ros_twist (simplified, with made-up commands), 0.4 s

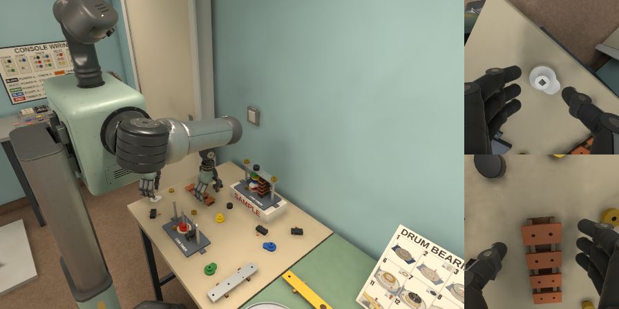R 465 85 53, -3 -1 -100, -100 -5 3, 83, tips 0 -51 145, 23 50 147, 0 50 147, -23 50 147. L 269 270 59, -4 -3 -100, 83 55 -5, 48, tips 0 33 145, 23 -32 147, 0 -32 147, -23 -32 147. Base. Camera -138 -809 939, 54 65 -53, 77 -64 0

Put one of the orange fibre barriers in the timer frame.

right_twist: {linear: {x: -0.003, y: -0.002, z: 0.000}, angular: {x: 0.00, y: 0.00, z: 0.00}}
right_gripper: {position: 0.084}
right_thumb: {thumb_x: 0.000, thumb_y: 0.000, thumb_z: 0.000}
right_index: {index_x: 0.000, index_y: 0.000, index_z: 0.000}
right_middle: {middle_x: 0.000, middle_y: 0.000, middle_z: 0.000}
right_ring: {ring_x: 0.000, ring_y: 0.000, ring_z: 0.000}
left_twist: {linear: {x: 0.000, y: -0.004, z: 0.000}, angular: {x: 0.00, y: 0.00, z: 0.00}}
left_gripper: {position: 0.048}
left_thumb: {thumb_x: 0.000, thumb_y: 0.000, thumb_z: 0.000}
left_index: {index_x: 0.000, index_y: 0.000, index_z: 0.000}
left_middle: {middle_x: 0.000, middle_y: 0.000, middle_z: 0.000}
left_ring: {ring_x: 0.000, ring_y: 0.000, ring_z: 0.000}
cmd_vel: {linear: {x: 0.000, y: 0.000}, angular: {z: 0.000}}
